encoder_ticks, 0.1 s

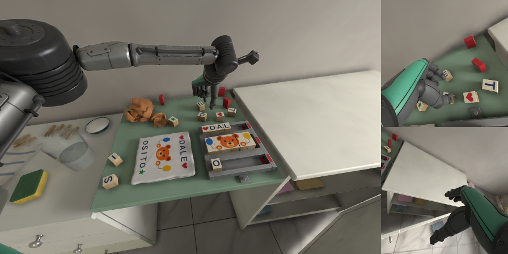R joints 75 129 -22 119 124 -77 10, 353 -408 312, 0 0 -100, 100 0 0, 96, tips 15 -12 123, 21 106 124, 4 106 125, -13 107 122, -28 104 102. L joints 122 21 -108 83 69 -84 97, 656 87 68, 0 1 -100, -83 -56 0, 23, tips 15 -20 124, 15 -74 126, 6 -43 73, -10 -40 65, -21 -39 59. Torso joints 129. Base. Head 15 28. Camera 213 23 376, 68 22 -70, 24 -97 -7
2902,3512,1800,3399,3457,1167,2164,96,15,-12,123,21,106,124,4,106,125,-13,107,122,-28,104,102,3440,2286,820,2988,2835,1094,3156,23,15,-20,124,15,-74,126,6,-43,73,-10,-40,65,-21,-39,59,129,0,0,2048,2214,2369

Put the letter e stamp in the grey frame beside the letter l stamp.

2901,3511,1799,3399,3456,1168,2163,96,15,-12,123,21,106,124,4,106,125,-13,107,122,-28,104,102,3412,2275,815,2882,2827,1110,3133,23,15,-20,124,15,-73,126,6,-44,74,-10,-40,66,-21,-39,59,129,0,0,2048,2214,2369
